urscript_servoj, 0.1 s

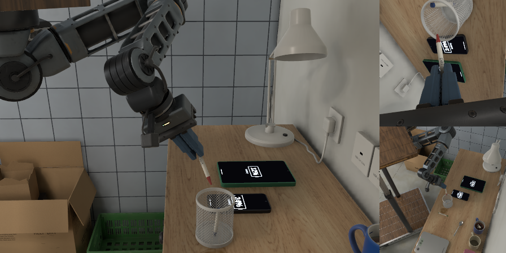R joints 16 112 94 137 104 95 -13, 500 -389 188, 55 -21 -81, -48 71 -51, 7. Torso joints 247. Camera -7 -845 521, 68 63 -38, 68 -73 0
servoj([0.2789, 1.9612, 1.6403, 2.3951, 1.8154, 1.6622, -0.2271])
rq_move(236)
set_torso([0.247])

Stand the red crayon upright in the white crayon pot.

servoj([0.2878, 1.9388, 1.6012, 2.3962, 1.8173, 1.6723, 0.0859])
rq_move(255)
